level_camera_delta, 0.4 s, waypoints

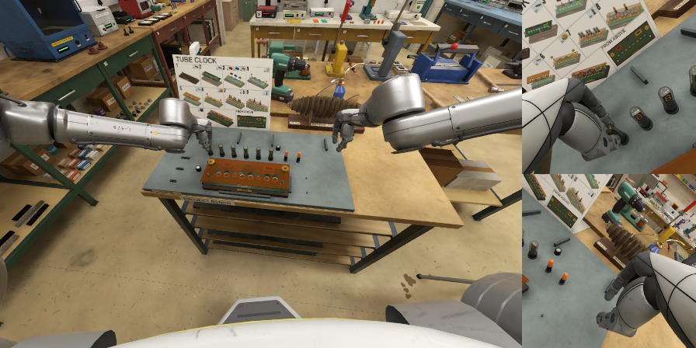R 243 389 452, 0 100 0, -6 0 100, 10, tips 15 32 134, 17 70 135, 7 47 80, -11 43 71. L -209 492 560, 0 100 0, -12 0 -99, 3, tips 16 -36 133, 17 -65 135, 7 -47 76, -11 -44 68. Base. Head -4 50. Camera 557, 0 77 64, 100 0 0

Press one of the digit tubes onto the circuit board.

R500500500500500500501t500500500i500500500m500500500r500500500 L506471486500500500497t504467484i506533483m500500495r500499495 B500500500
